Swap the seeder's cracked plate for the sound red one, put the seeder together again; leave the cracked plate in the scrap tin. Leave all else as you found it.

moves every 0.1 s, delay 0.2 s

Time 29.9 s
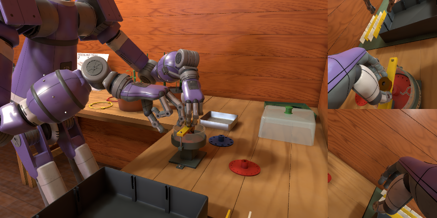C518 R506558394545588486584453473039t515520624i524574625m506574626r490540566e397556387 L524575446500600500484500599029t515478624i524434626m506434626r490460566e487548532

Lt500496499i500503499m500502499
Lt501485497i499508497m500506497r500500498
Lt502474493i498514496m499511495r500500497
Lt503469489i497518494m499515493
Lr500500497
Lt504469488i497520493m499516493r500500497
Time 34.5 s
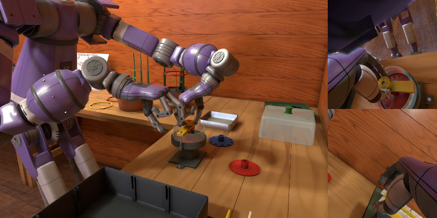C518 R506558393545588486584453473039t515520624i524574625m506574626r490540566e396556387 L524575446500600500598500518023t515472624i524433625m506434625r490460565e505525504

L500500501500445500500t503478493m500511496r500500497
L500500501500445500500t504480494i498512497m500510497r500500497
L500500501499446500500
L500500501499445500500t505480494r500500497
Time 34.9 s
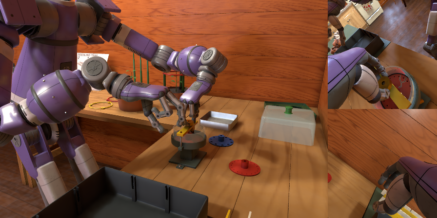C518 R506558394545588486584453473039t515520624i524574625m506574626r490540566e397556387 L524575446500600501558499581022t513472624i524434625m506435625r490460561e502533525

L500500500500446500500t505481494
R500500500 L500500500500446500500r500499497
L499500500499446500500
L499500500499446499500t503481494m499509497
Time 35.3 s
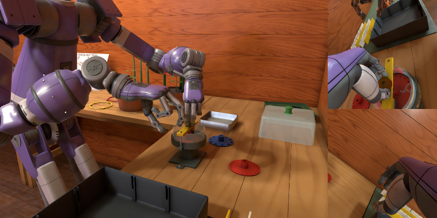C518 R506558394545588486584453473039t515520624i524574625m506574626r490540566e397556387 L524575446500600501493499600022t515472624i524434625m506435625r490460558e497536536

L499500499500446499500r499499499
L500500499500445500500
L500500499500446500500
L500500499500445499500i498511497m500508497r500499499
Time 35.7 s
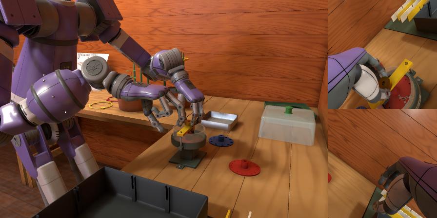C518 R506558394545588486584453473039t515520624i524574625m506574626r490540566e397556387 L524575447499600500419499558022t515472624i524434625m505436625r490458556e489546532

L500500499501448499500t503485496i499508498m500505498
L500500499501465500500t501495499i500502499m500502499r501500500
L500500499501488500500t501500500i500499500m500499500r500501501
L501500500501517500500t501501500i500498500m500499500
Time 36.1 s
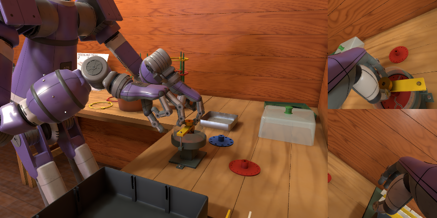C518 R506558393545588486584453473039t515520624i524574625m506574626r490540566e397556387 L524575446500600499400500493023t514473624i524435625m505436625r490457556e483553515

L500500500501541500500t501501500i500498500m500498500
L500500500500552500500t500501500i500497500m500497500e512483549
L500500500499555500500t500505500i500495500m500493500r500500501
L500500500499555500500t500505500i500495500m501493500r500501505
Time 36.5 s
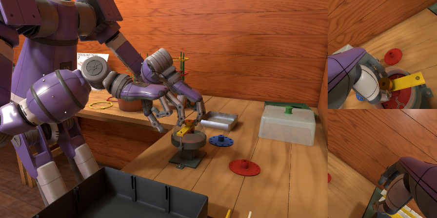C518 R506558394545588486584453473039t515520624i524574625m506574626r490540566e397556387 L524575446500600501408500538028t515476624i524432625m505433625r490458557e486550526

L500500500499554501500m501495500r500501505
L500499500500554501500t500501500r500501506
L501499500499555500500t500499500r500500505
L501499500499554501500
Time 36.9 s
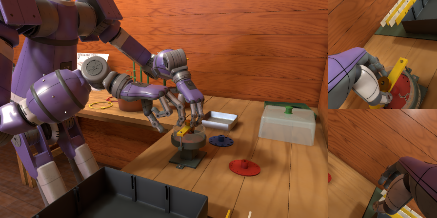C518 R506558394545588486584453473039t515520624i524574625m506574626r490540566e396556387 L524575447500600501454499589038t515480624i524427625m506427625r490459561e491542537

L501499500499554501500
L500499499499554501500
L500499499499555500500
L500499499500555500500
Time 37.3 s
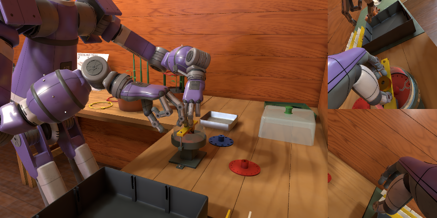C518 R506558394545588486584453473039t515520624i524574625m506574626r490540566e397556387 L524575447500600500539500592037t515479624i524427625m506427625r490459565e500532531

L500500499500554500500
L500500499500554500500
L500500499501552500500t500497500i500503500m500503500
L500499500501543499500t500495500i500505500m500505500e505479460
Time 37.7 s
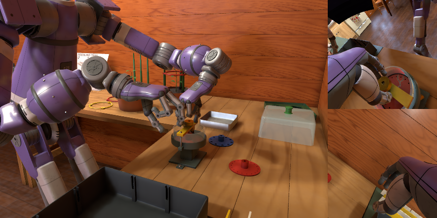C518 R506558394545588485584453473039t515520624i524574625m506574626r490540566e397556387 L524575446500600499589501545037t515479624i524427625m506427625r490459565e505528516

L500499500501531499500m500505500e504480474
L501500501501517499500t500496500i500505500m500505500
Lt500496500i500505500m500505500
Lt500496500i499500500m500501500
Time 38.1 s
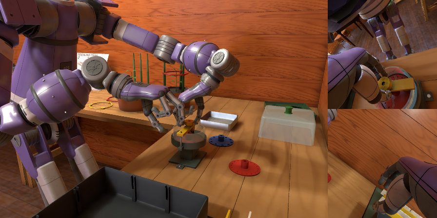C518 R506558393545588486584453473039t515520624i524574625m506574626r490540566e396556387 L524575446500600500599500489028t515474624i524432625m506432625r490459565e507519498

Lt500497499i499502499m500502499
L501500500500496500500t501490497i499506498m500505498r500500498
L500501500500479500500t501483494i499510497m500510496r500500497
L500501500500460500500t502482494i499511497e502511538
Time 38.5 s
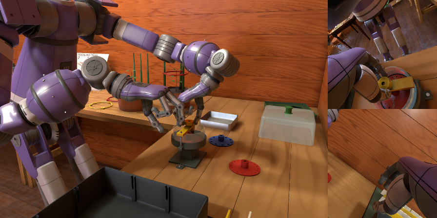C518 R506558394545588486584453473039t515520624i524574625m506574626r490540566e396556387 L524575446500600500599500489026t515473624i524432625m506432625r490459565e506519498

L500500501500450500500t502482495m500510497r500500497
L500500501500449500500r500500497
L500500500499447500500
L500500500499447500500r500499497
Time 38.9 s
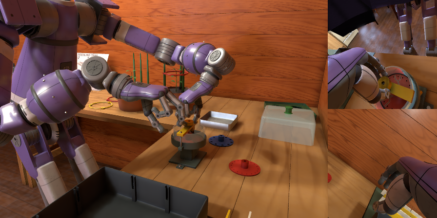C518 R506558394545588486584453473039t515520624i524574625m506574626r490540566e397556387 L524575446500600501585499553023t514472624i525433625m507434625r490459561e506525516

L500500500499447500500e488505547
L501500500500448500500
L500500500500450500500t503482495r500499498
L500500500499450500500
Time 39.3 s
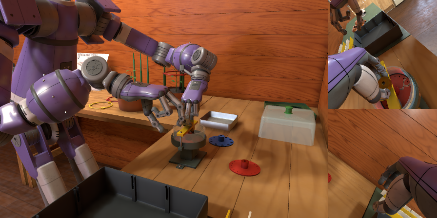C518 R506558394545588486584453473039t515520624i524574625m506574626r490540566e396556387 L524575446500600501533499594023t515472624i525434625m507434625r490458558e503528532

L500500500499450500500
L500500500499448500500
L500500500500447500500
L500500500500448500500
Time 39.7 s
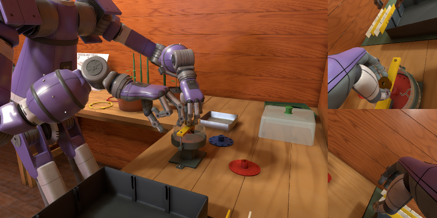C518 R506558394545588486584453473039t515520624i524574625m506574626r490540566e396556387 L524575446500600500461500592023t515472624i525434625m507434625r490457557e499530541

L501500499500447500500
L501500499500448500500
L501500500501447500500
L501500500501450500500t503484495i498507498m499506497r500499499
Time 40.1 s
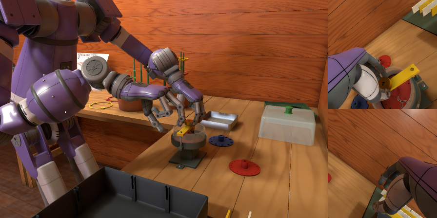C518 R506558394545588486584453473039t515520624i524574625m506574626r490540566e396556387 L524575446500600499408500540023t515473624i525434625m507435625r490457557e494540533

L500500500501465500500t501494498i499503499m500502499r500500499
Lt500500499i500499500m500499500r500501500
L501500500501514500500t500501500i500499500m501499500r500501501e506493513
L501500500501538500500t500501500i500498500m500498500r500500501
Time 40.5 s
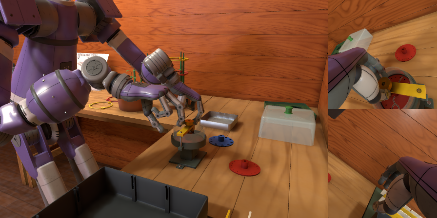C518 R506558393545588486584453473039t515520624i524574625m506574626r490540566e397556387 L524575446500600499402500482024t514473624i524434625m506434625r490457556e490547516

L500500500501550500500t500501500i500497500m500498500
L499501501500552500500t500504500i500495500m500494500r500500501
L500501501500554501500t500504500r500501504e510474543
L500500501500554501500r500501505
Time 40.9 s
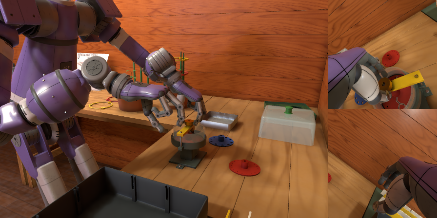C518 R506558394545588486584453473039t515520624i524574625m506574626r490540566e396555387 L524575446500600500406500535030t515477624i524431625m506432625r490458557e493543527

L500500500499553501500t500501500i499499500r500501506
L500500500499553501500i499499500r500501505
L501499500499553501500
L501499500499551501500r500501502
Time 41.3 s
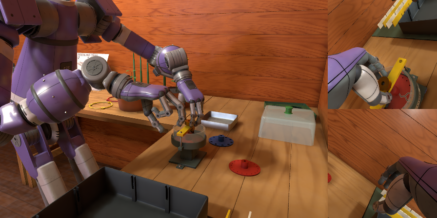C518 R506558394545588486584453473039t515520624i524574625m506574626r490540566e396556387 L524575446500600501457499590037t515480624i524428625m507427625r490459563e497532541

L501500499499550501500
L501500499499552500500
L500499499499552500500
L500499500500553500500
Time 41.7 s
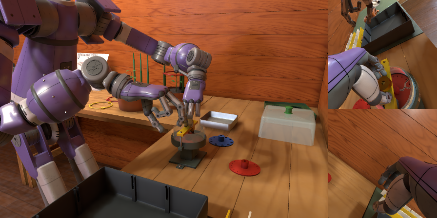C518 R506558394545588486584453473039t515520624i524574625m506574626r490540566e397556387 L524575446500600500540500592037t515480624i523427625m507427625r490460566e504526533

L500500500501552500500
L500500499500554500500
L500500499500552500500
L500500500501553499500t500499500m500501500
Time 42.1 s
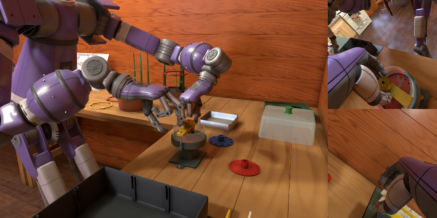C518 R506558394545588485584453473039t515520624i524574625m506574626r490540566e397556387 L524575446500600499593501538037t515480624i523427625m507427625r490460566e507523512

L500500500501544499500t500495500i500504500m500505500e499484460
L500500500501532499500e500484473
L500500501501519499500t500496500m500505500
L501500501501508499500t500497500i500504500m500505500
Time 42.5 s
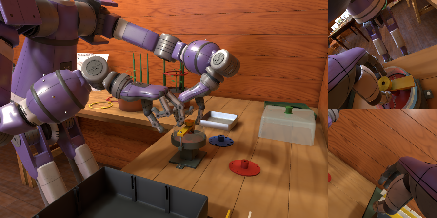C518 R506558393545588486584453473039t515520624i524574625m506574626r490540566e397556387 L524575446499600499598501480033t515477624i523429625m507430625r490460566e507518497

Lt500499500m500505500
L500500500t500501500i500504500m499500500
Lt500499500i500499500m500502499
L501501500500498500500t501491498i500502499m500505498r500499499
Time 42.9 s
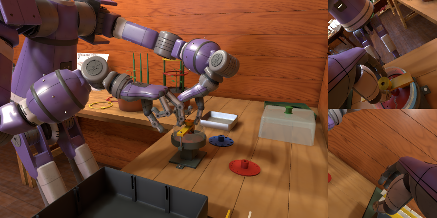C518 R506558394545588486584453473039t515520624i524574625m506574626r490540566e396556387 L524575446500600500595500468027t515476624i524433625m507433626r490460566e507516494

L501501500500482500500t501485496i499505498m500508497r501500497
L500500500500461500500t501487497i499506499e505507533
L500500500500448500500t501486497i499507499m499509497r500500497
L500500500499446500500t501485496m499510496r500500497
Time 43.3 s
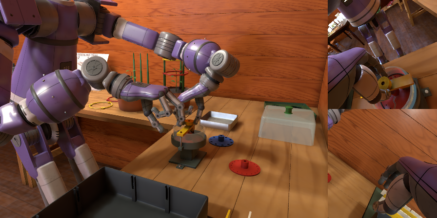C518 R506558393545588486584453473039t515520624i524574625m506574626r490540566e396556387 L524575446500600500599500486024t515473624i524434625m507433625r490460564e507516495

L500500500499445500500t502483495i499508498m499511496
L500500500499444500500r500500497e494509558
L501500500499445500500
L501500500499445500500t501483495r500499497
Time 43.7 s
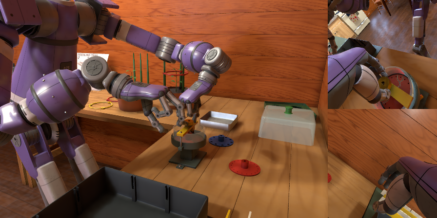C518 R506558394545588486584453473039t515520624i524574625m506574626r490540566e396556387 L524575446500600501572499569023t515473624i524434625m506434625r490460560e507522523

L501500500499447500500
L501500500499451500500
L501500500500452500500r500499499
L500500500500452500500e490511510
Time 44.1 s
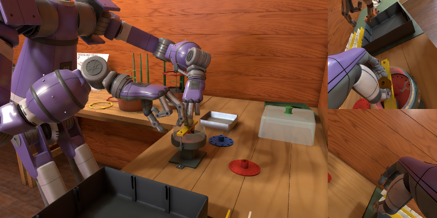C518 R506558394545588486584453473039t515520624i524574625m506574626r490540566e396556387 L524575447500600501514499599023t516473624i524434625m506434625r490459557e504523537

L500500500500452500500
L501500500500448499500t500483495r500499499
L501500500500446499500
L502500500500444499500
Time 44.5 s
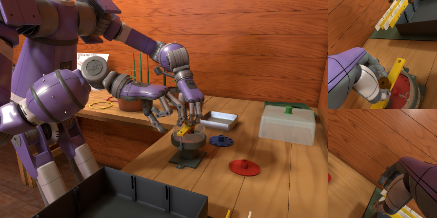C518 R506558393545588486584453473039t515520624i524574625m506574626r490540566e396556387 L523575446499600501446499584023t515473624i524434625m506434625r490458556e500527542

L502500500500444500500e495524456
L502500500500445500500
L501500501501451499500t500488497i499505499m500506498
L501500501501469499500t500497500i500501500m500501500
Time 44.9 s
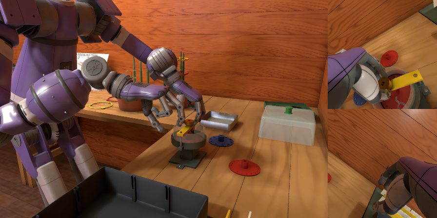C518 R506558393545588486584453473039t515520624i524574625m506574626r490540566e396556387 L523575446499600499402499518023t515473624i524435625m506435625r490457556e497538529

L501500501501493500500t501500500i500499500m500499500
L501500501501523500500t501501500i500498500m500498500e507490523
L500500501500545500500i500497500m500497500
L500500501500553500500t500501499i500496500m500497500
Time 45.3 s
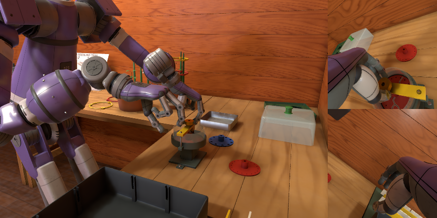C518 R506558393545588486584453473039t515520624i524574625m506574626r490540566e397556387 L524574446500600500401500488026t515476624i524434625m506434625r490457556e495542516

L499501500500556500500t499503499i500495500m500495500r500501502
L499500500500556500500t499504500i500496500r500501505e507472540
L499499500499555501500i500497500m500497500r500501506
L499499501499555501500t500501500r500501506
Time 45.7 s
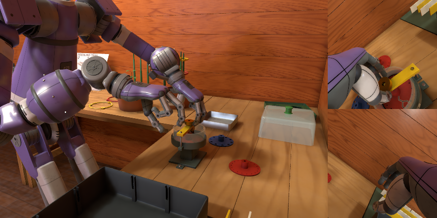C518 R506558394545588486584453473039t515520624i524574625m506574626r490540566e396556387 L524575446500600501419500559033t515478624i524430625m506429625r490458557e498535534

L499499500499553501500r500501505e513468507
L501499500499549501500t500499500r500501504e516468496
L503498500498546501500
L501499499498548501500
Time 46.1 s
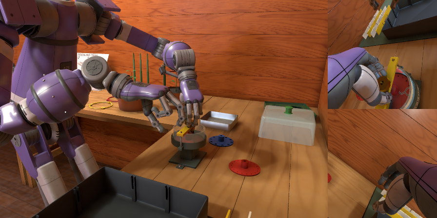C518 R506558394545588485584453473039t515520624i524574625m506574626r490540566e396555387 L524575447500600502492498600037t515480624i524428625m506427625r490459565e504519541

L500499499498552501500
L500499499499553500500
L500499499500554500500
L500499499500555500500e508492444
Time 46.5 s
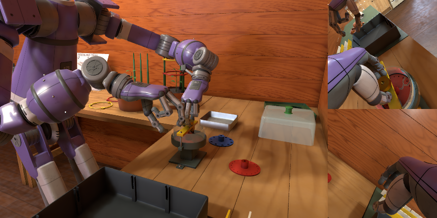C518 R506558394545588486584453473039t515520624i524574625m506574626r490540566e396556387 L524575447500600500553500585037t515479624i524428625m506427625r490460566e507519532

L500500499500554500500
L500500500500553499500
L500500500501554499500m500501500
L501500500501546499500t500496500i500504500m500505500
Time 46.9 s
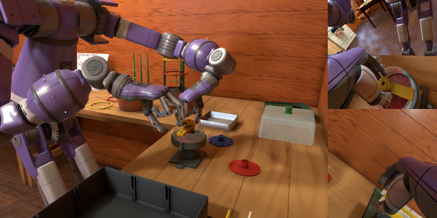C518 R506558393545588485584453473039t515520624i524574625m506574626r490540566e396556387 L524575446499600499598501521037t515479624i524428625m506427625r490460566e509517510

L501500500501534499500
L501500501501521499500t500496500i500504500m500505500e498493485
Lt500497500i500504500m500505500
Lt500497500i500504500m501500500
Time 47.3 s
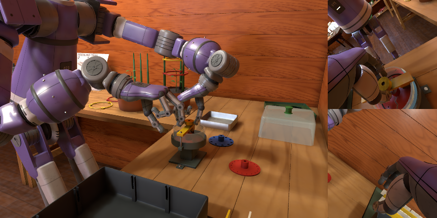C518 R506558393545588486584453473039t515520624i524574625m506574626r490540566e396556387 L524574446499600500592500460029t515476624i524431625m506432625r490460566e507513492

L500501499500500500500t500497500i500504500
Lt500499500i500499500m500502499
L500500500500499500500t500493498i499503499m499507498r500500499
L500500500500483500500t501488497i499506498m499509497r500500497
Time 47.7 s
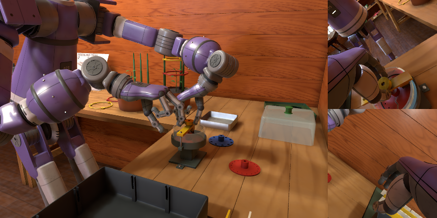C518 R506558394545588486584453473039t515520624i524574625m506574626r490540566e396556387 L524574446500600500591500459026t515474624i524434625m507432626r490460566e507513492

L500501500500461500500t501487496i499507498
L501500500500448500500t501487496m500509497r500500497e507509545
L501500500500443500500t501486496r500500497
L501500500500444500500t501485496i499508498m500510497
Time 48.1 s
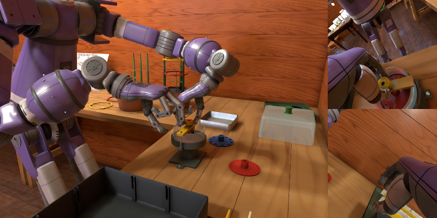C518 R506558393545588486584453473039t515520624i524574625m506574626r490540566e396555387 L524575446500600500600500494023t516472624i524434625m506433625r490460563e508514497

L501500500499443500500t501483495i499509498r500500497e496507560
L501500500499444500500
L501500501500443500500t500483495r500499497
L501500500500446500500m499510496
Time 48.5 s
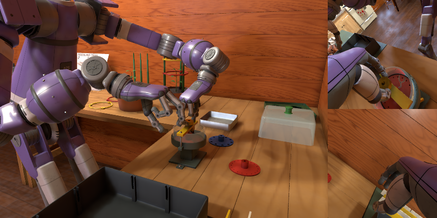C518 R506558394545588486584453473039t515520624i524574625m506574626r490540566e396556387 L524574446500600501572500569023t516472624i524434625m506434625r490460560e509518521

L501501501500451499500
L501501501500455499500r500499498
L500500501499455500500
L500500500500455500500
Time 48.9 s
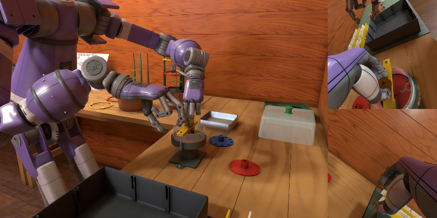C518 R506558393545588486584453473039t515520624i524574625m506574626r490540566e396556387 L524574446500600501505499600023t516472624i524435625m506434625r490459557e506518538

L501501500500454500500
L501500500500449499500
L501500500500447499500
L501500500500445500500
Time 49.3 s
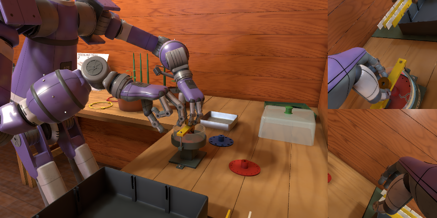C518 R506558394545588486584453473039t515520624i524574625m506574626r490540566e396556387 L523574446499600500442499581023t516472624i524435625m506434625r490458556e503521542

L501500500500442500500
L501500501501442500500
L501500501501454499500t500491498i499504499m500505499e496515456
L501500501501474499500t500499500i500499500m500499500
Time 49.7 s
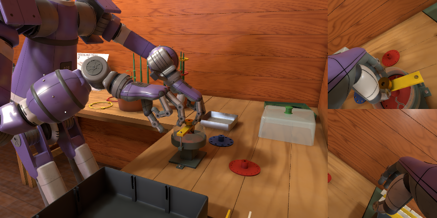C518 R506558394545588486584453473039t515520624i524574625m506574626r490540566e397556387 L524574446499600499400499504023t515473624i524435625m506434625r490458556e500535523

L500500501501503500500t500501500
L500500501501532501500i500498500m500498500
L500500501500550500500t500501500i500498500m500498500e506480546
L500501501500556500500t500502500i500497500m500497500
